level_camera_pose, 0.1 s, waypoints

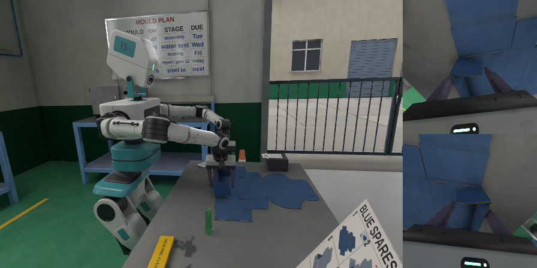R 80 496 1010, 5 94 34, -99 0 14, 90. L 102 495 1161, -5 94 -34, 99 0 -14, 90. Base. Camera 544, -1 23 97, 100 4 0
R520624502505594534401500514090 L526624540495594466599500486090 B500500500

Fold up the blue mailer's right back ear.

R522613498505594534401500514100 L529613543495594466599500486050
